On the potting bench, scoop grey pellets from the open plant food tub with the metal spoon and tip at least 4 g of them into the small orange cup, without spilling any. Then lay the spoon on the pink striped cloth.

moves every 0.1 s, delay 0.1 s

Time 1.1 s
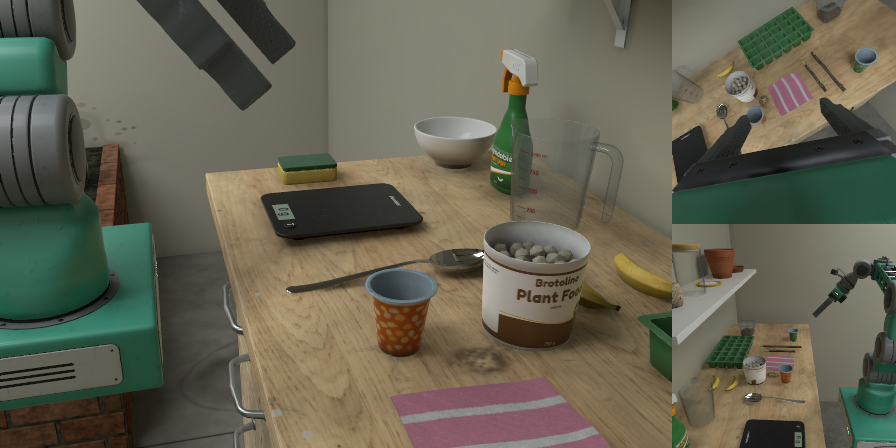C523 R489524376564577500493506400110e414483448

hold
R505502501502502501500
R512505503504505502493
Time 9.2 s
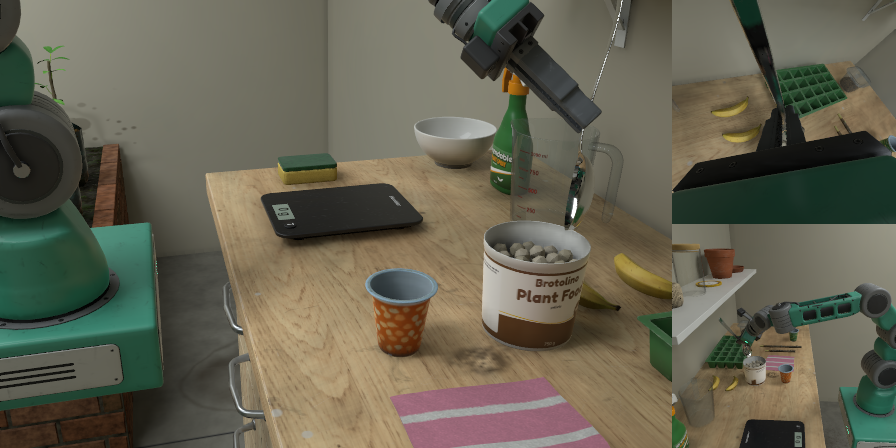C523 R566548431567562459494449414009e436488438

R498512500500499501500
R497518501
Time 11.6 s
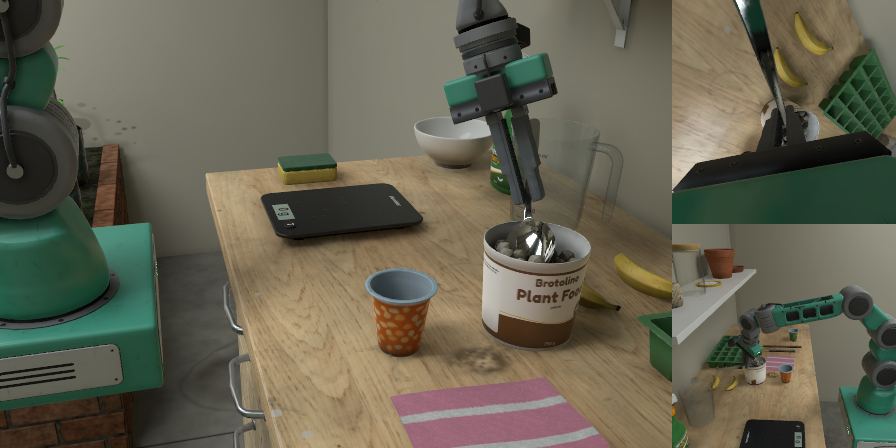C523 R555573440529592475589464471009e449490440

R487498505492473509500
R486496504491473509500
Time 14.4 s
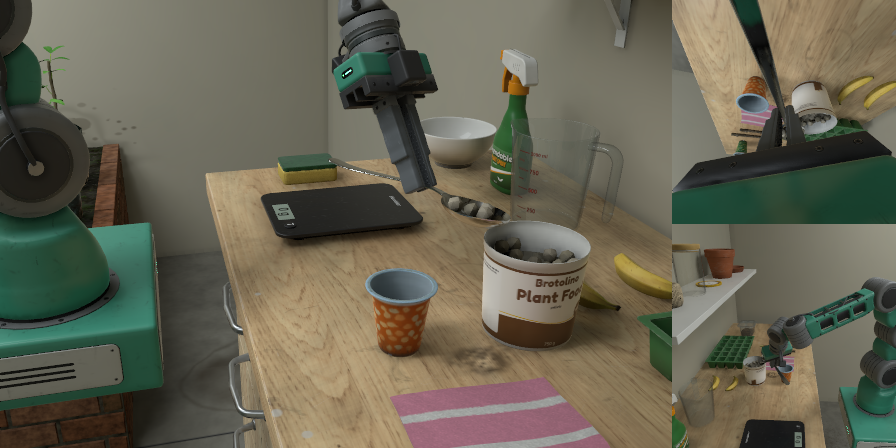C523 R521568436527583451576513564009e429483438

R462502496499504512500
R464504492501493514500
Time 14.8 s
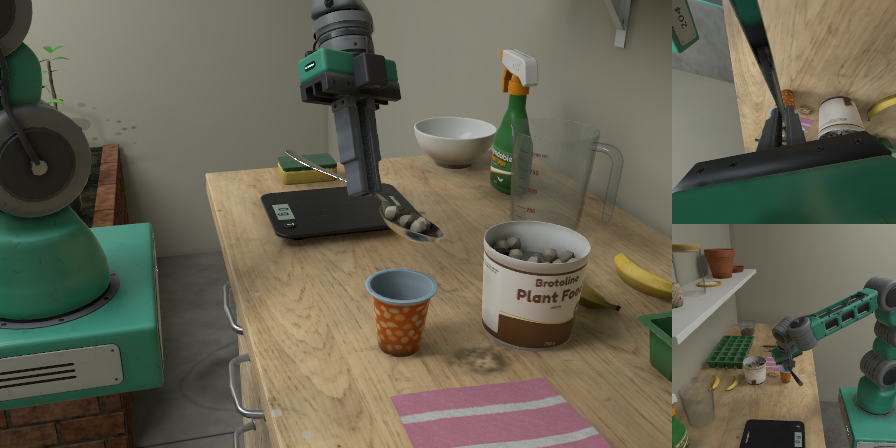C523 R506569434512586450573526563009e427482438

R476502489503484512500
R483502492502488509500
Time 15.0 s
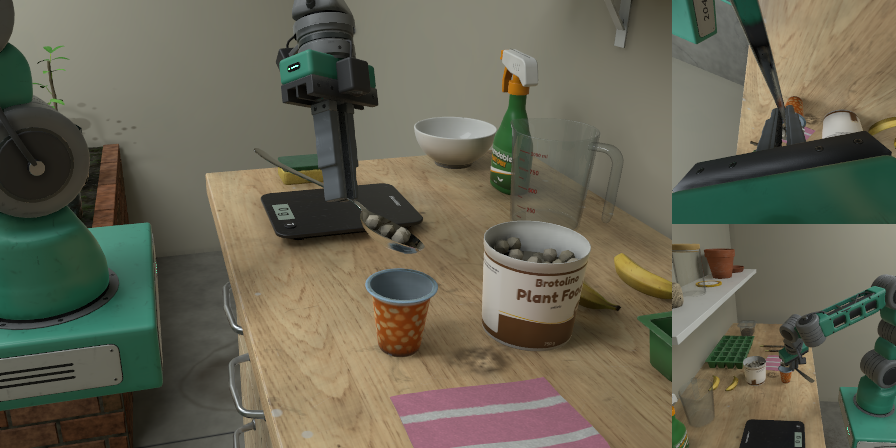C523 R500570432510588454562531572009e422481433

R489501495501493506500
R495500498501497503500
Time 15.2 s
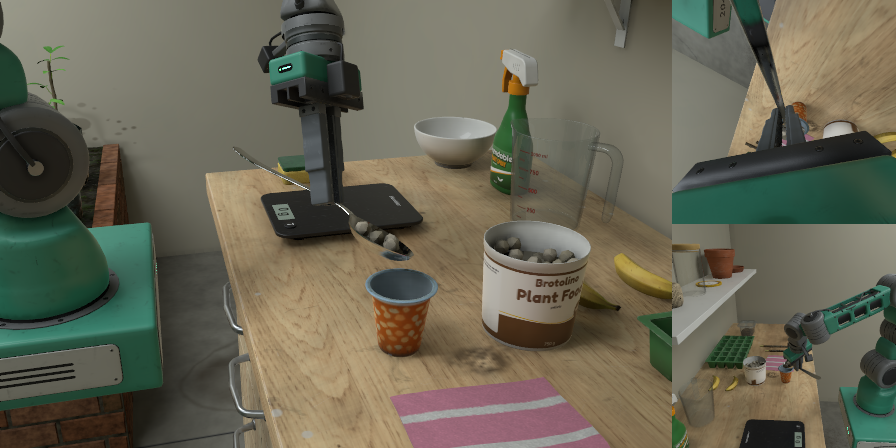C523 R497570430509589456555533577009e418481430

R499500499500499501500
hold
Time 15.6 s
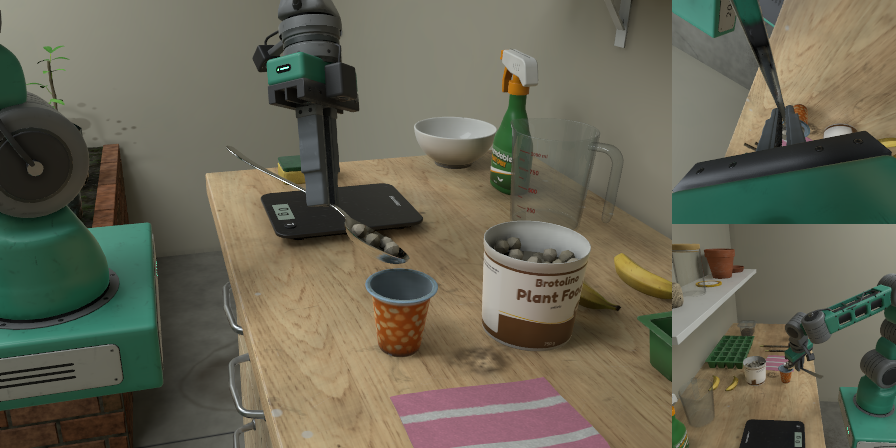C523 R497571430508590456553534578009e417481430

hold
hold
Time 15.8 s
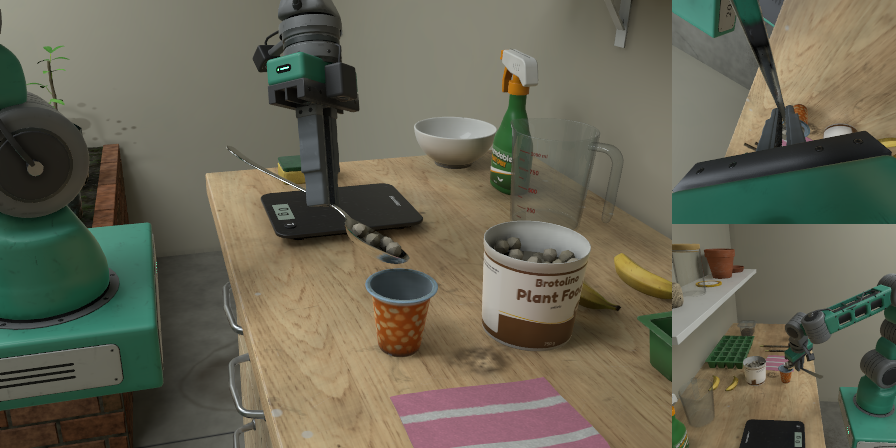C523 R497571430508590456553534578009e417481430

hold
hold
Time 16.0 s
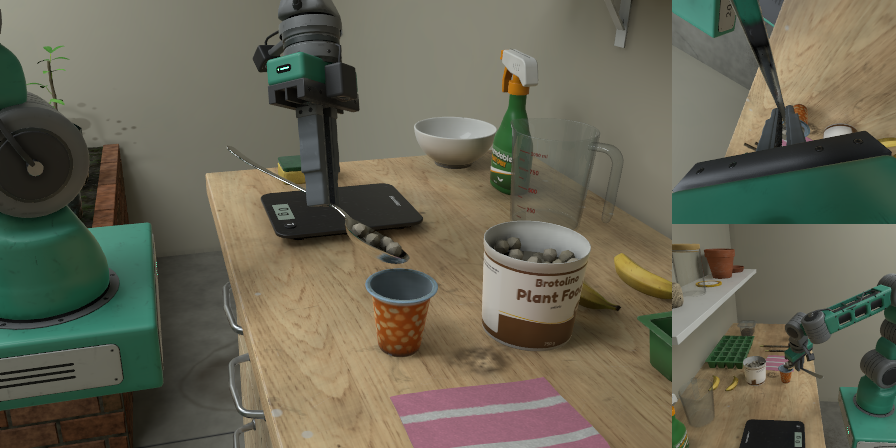C523 R497571430508590456553534578009e417481430

hold
R497498496500494502500
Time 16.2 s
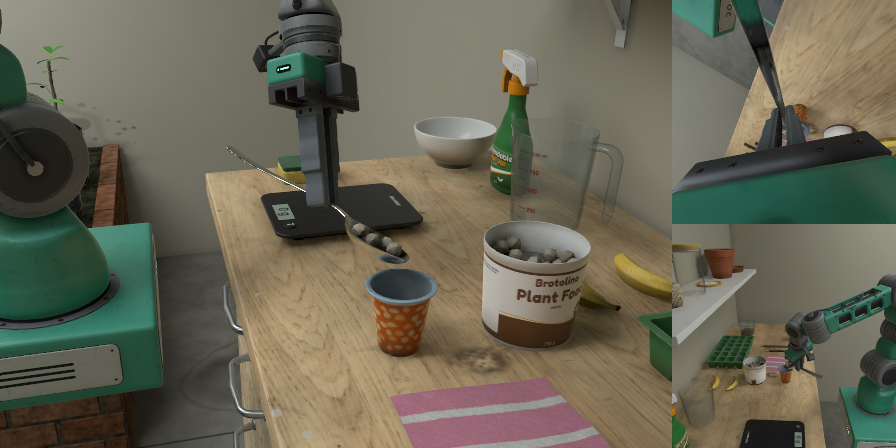C523 R497571430508590456553534578009e417481430

R494496490500487505500
R491493480501476510500
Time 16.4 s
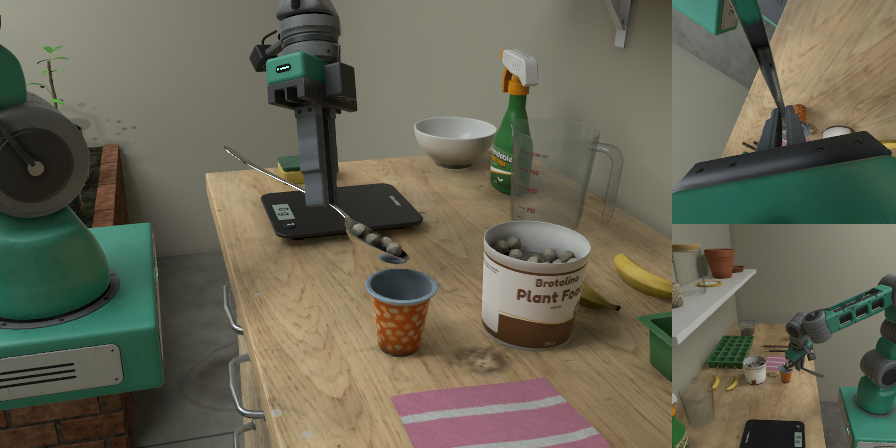C523 R496570429509590457548534581009e416481429

R490492472501468514500
R493490466501462515500
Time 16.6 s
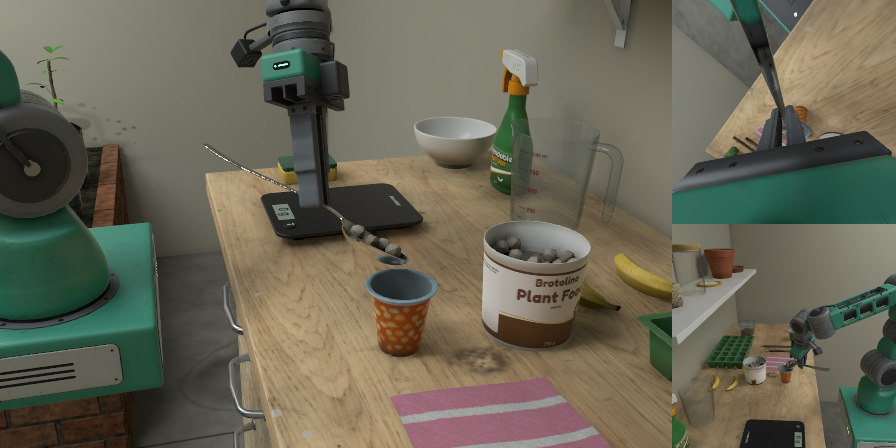C523 R494569425509591459529536589009e412480427

R497489464500460515500
R504489463499458516500
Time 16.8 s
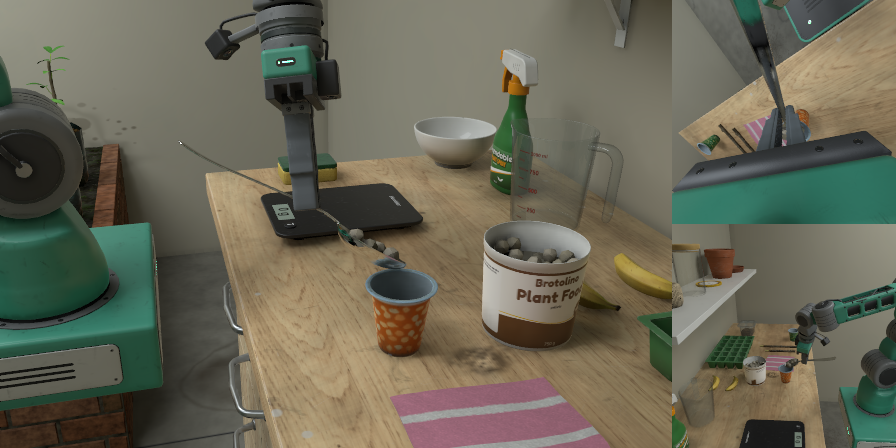C523 R493567418510593463500537593009e405481424

R509491465498458515500
R516492467498457514500
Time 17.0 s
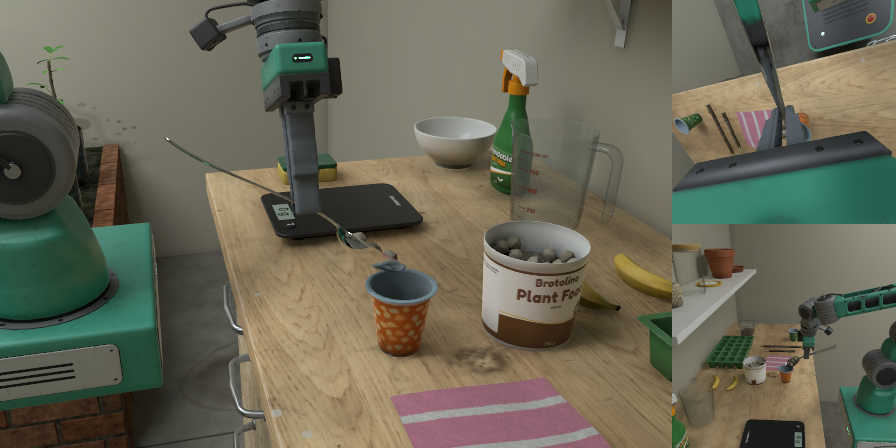C523 R494565410510594467469535588009e401481425

R520493469497457513500
R524493474496458512500
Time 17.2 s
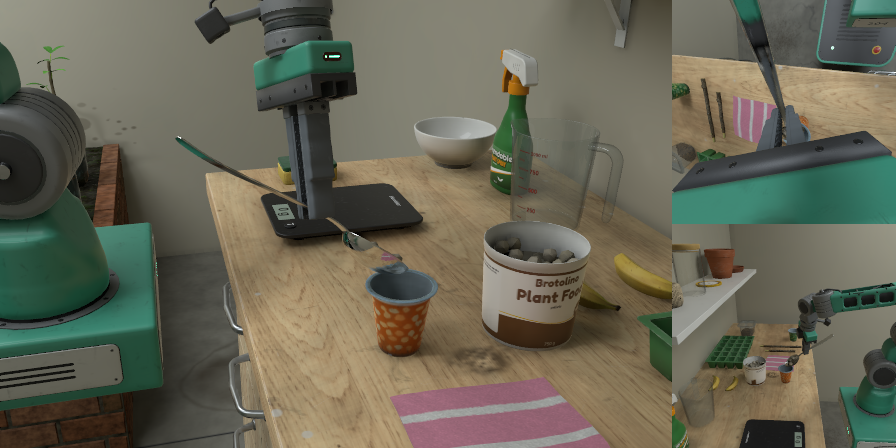C523 R496564405511594469448532579009e402480428

R527494479495459511500
R528494485494462510500
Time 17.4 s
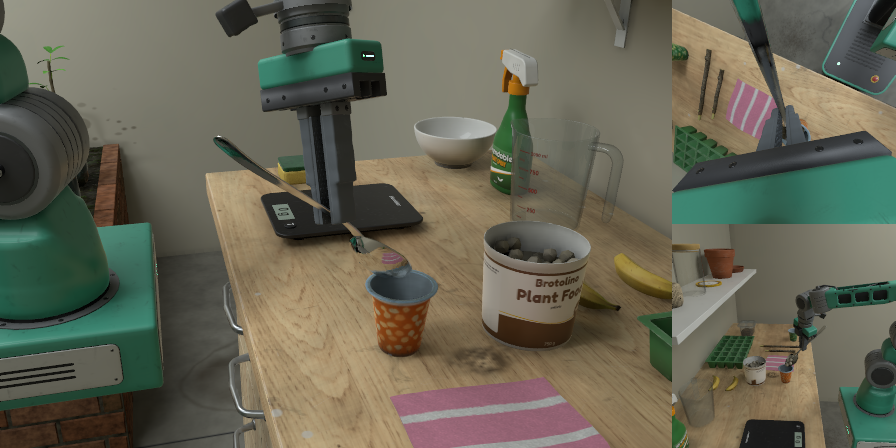C523 R502562399511595470420526553009e405479429

R528495490493464509500
R527495495492465508500
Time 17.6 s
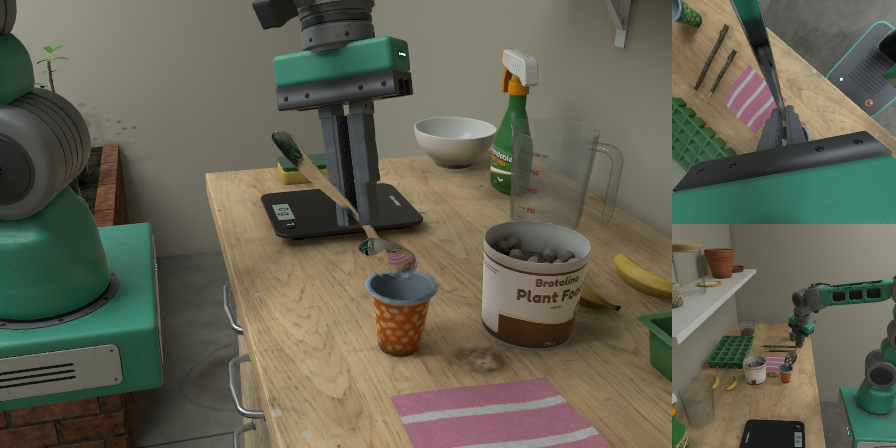C523 R507561396512594470407522530009e410478430

R525496499491467507500
R522496504490471506500
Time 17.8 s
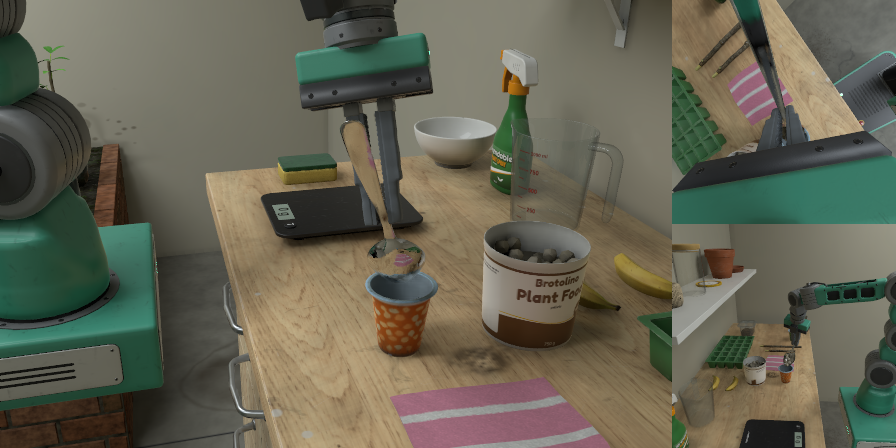C523 R511560395513594468402518511009e415478430

R519496507489476504500
R515496509488480503500
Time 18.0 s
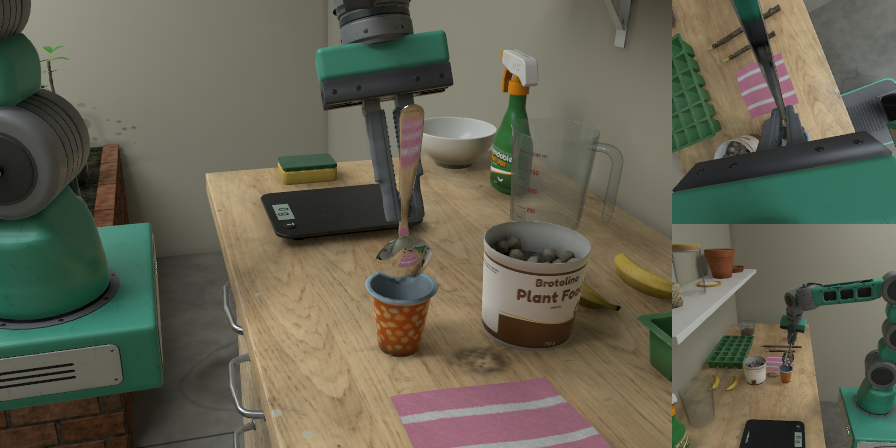C523 R517559396517592464402512485009e418478430

R511497511488483501500
R507497513487486500500
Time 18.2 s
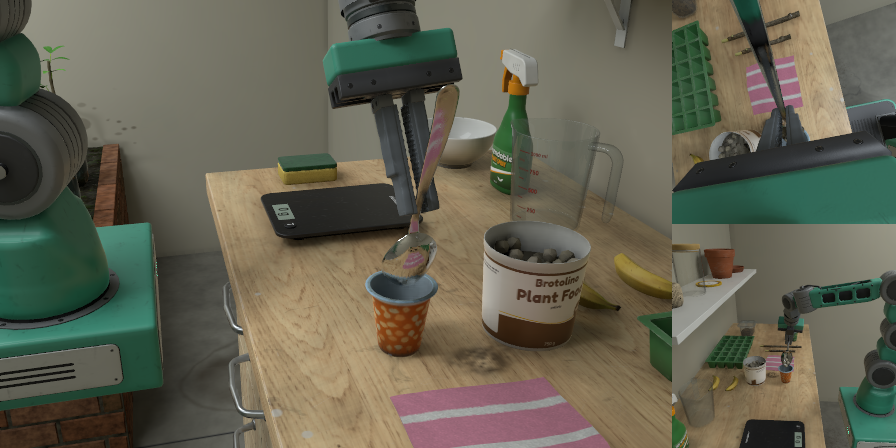C523 R519559397519590460404509474009e419478430

R502497513486490498500
R498498514485494497500
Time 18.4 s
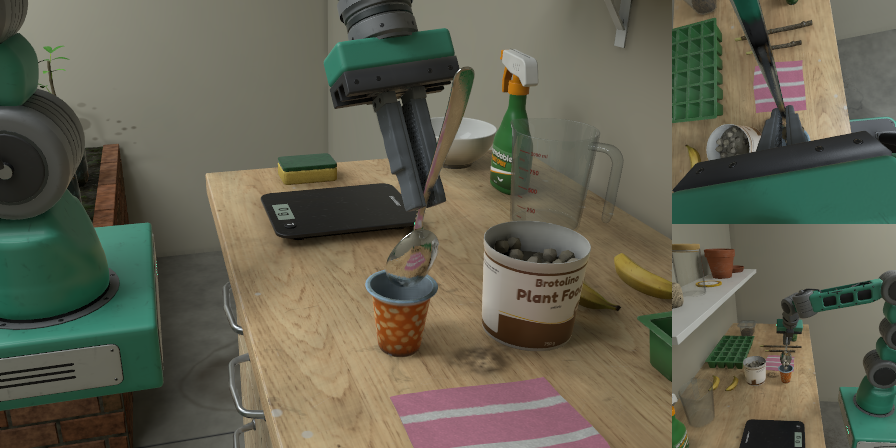C523 R521558400525585453408506461009e419478430

R496499515485497495500
R495500516485498494500
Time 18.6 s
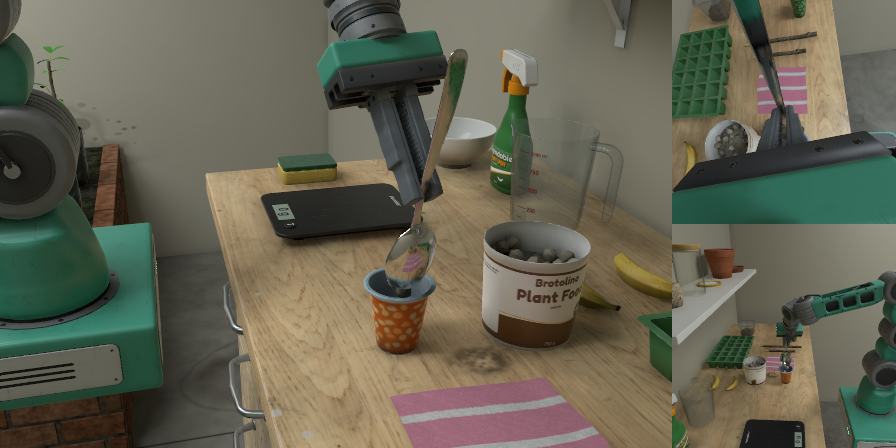C523 R520558402528580447409504458009e419478430

R493500516485499494500
R494500512488500495500
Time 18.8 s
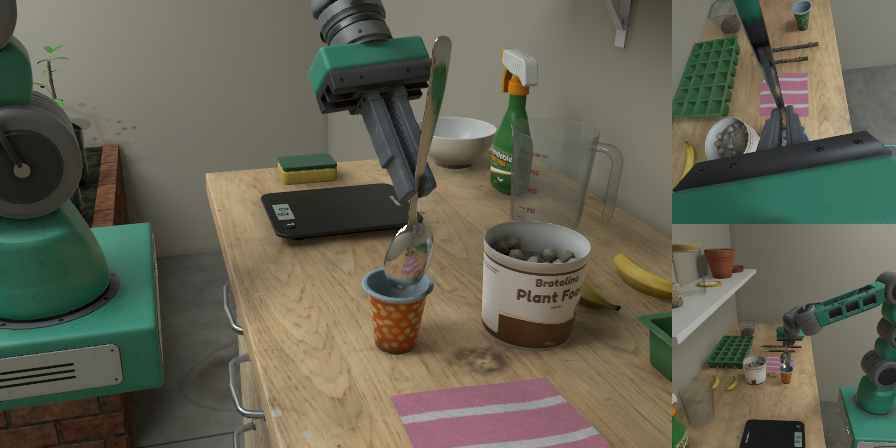C523 R519558405532573440410504456009e419478431

R496500509492500496500
R498500504496500498500
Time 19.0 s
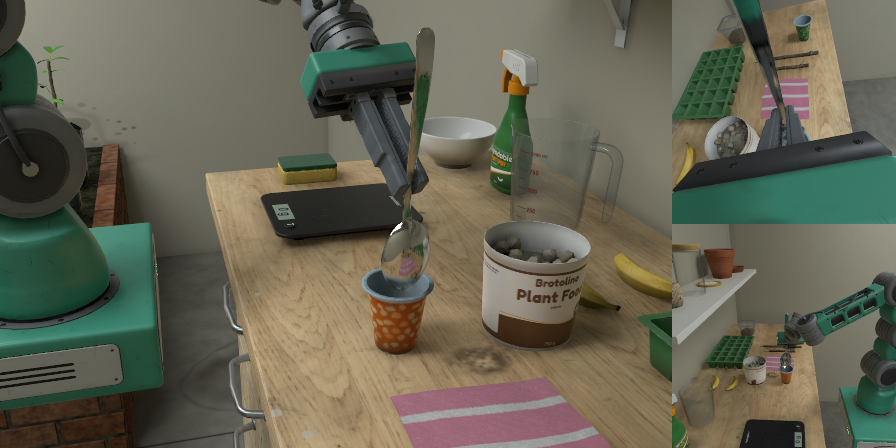C523 R518558409536564432410503456009e421478432

hold
hold
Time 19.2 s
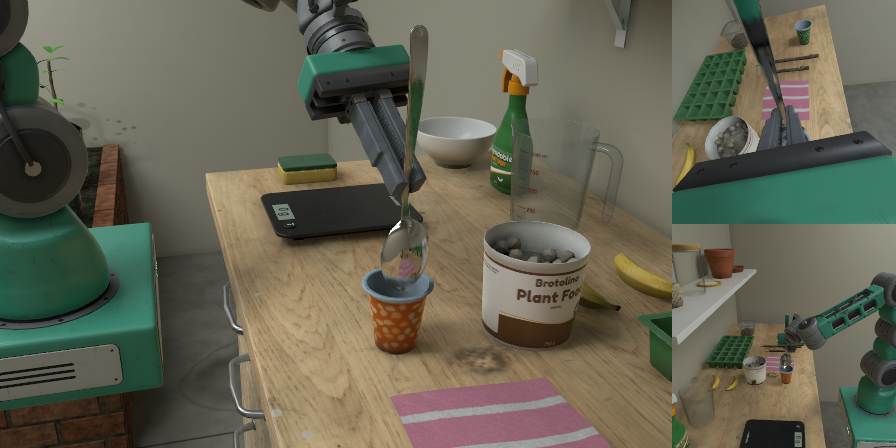C523 R518558409536562431410503456009e422479433

R497495497503503496500
R495489493508506491500
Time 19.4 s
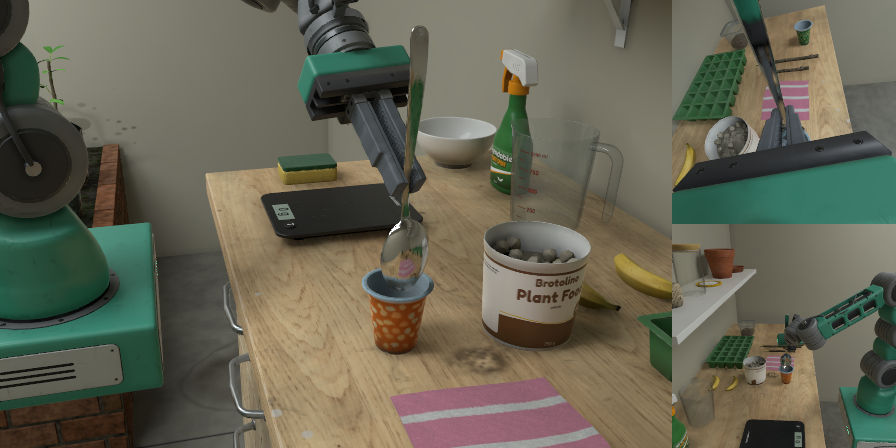C523 R518558409536563431410503456009e422479433

R496484486516513483500
R501485481522520477500
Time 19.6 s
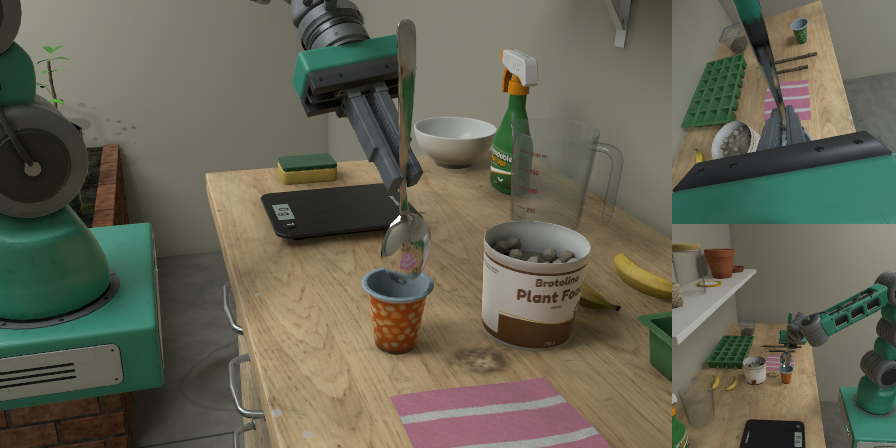C523 R516555408538564433409513461009e419478431

R512493479528526472500
R521503479531529470500
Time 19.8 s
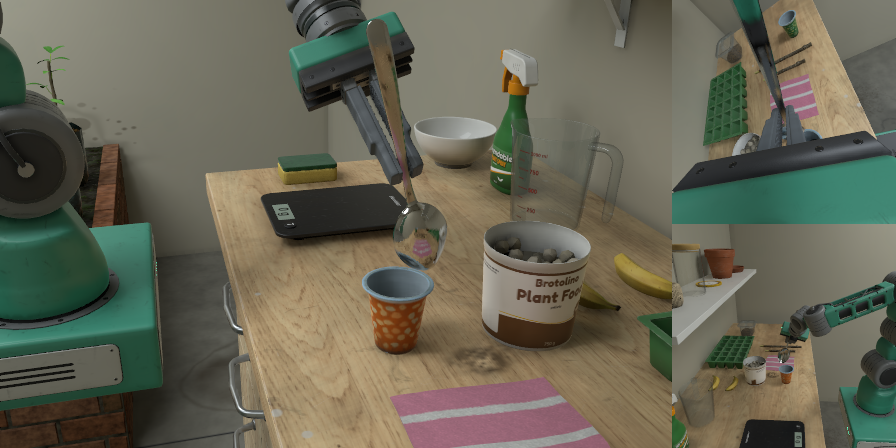C523 R517553405539567437408530474009e413478428

R525512476532532470500
R525519473533534471500
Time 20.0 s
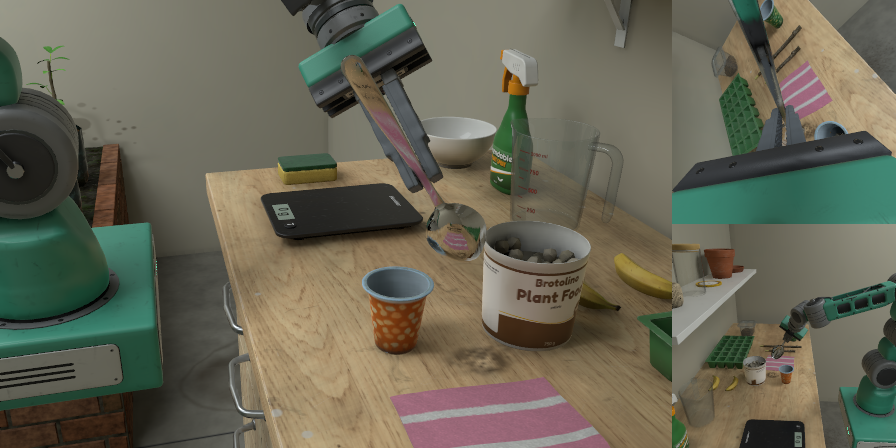C523 R522554399542572445417555509009e411479428

R523526470534536473500
R521529468535536475500
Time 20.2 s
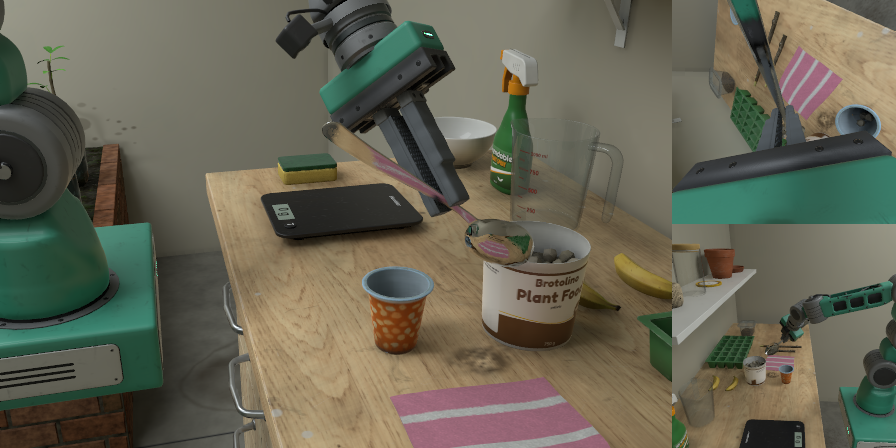C523 R527558393544576451435564541009e411479429

R518534469534538477500
R517537471534539478500
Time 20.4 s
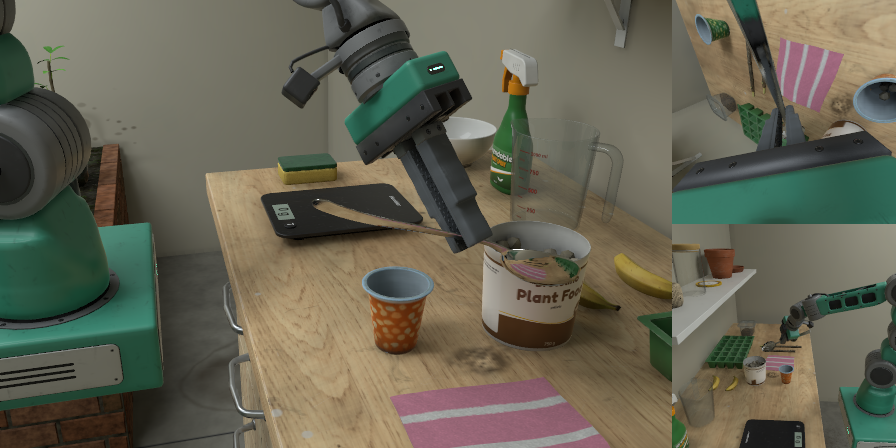C523 R530563388545578457453562563009e414479430

R516540476531538479500
R514543479529535481500
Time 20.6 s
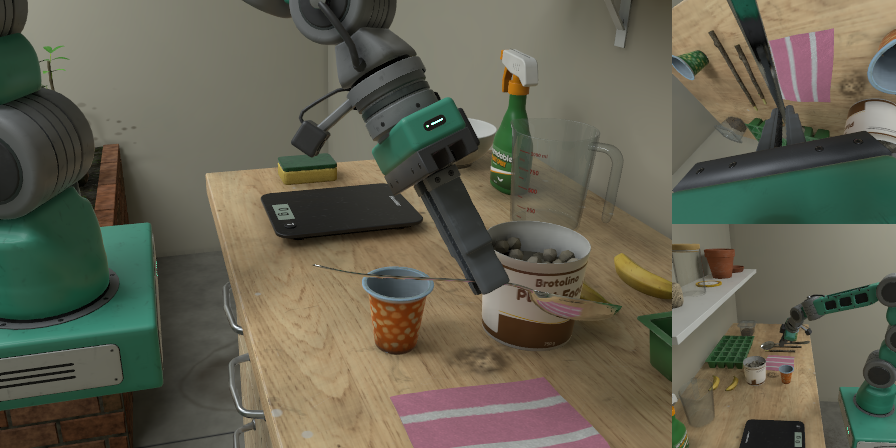C523 R534572381546581464491545589009e419480429

R511544486525531483500
R508546491522527485500
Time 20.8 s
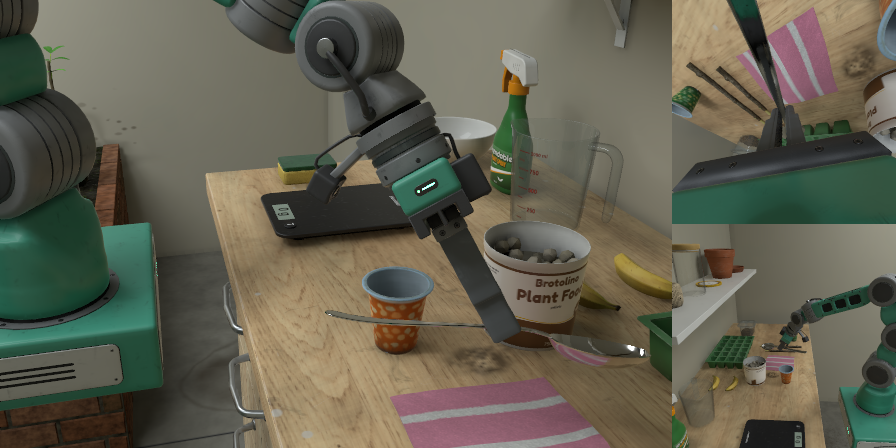C523 R537580377549581468518526595009e425481427

R505541495516520488500
R502535498510513492500
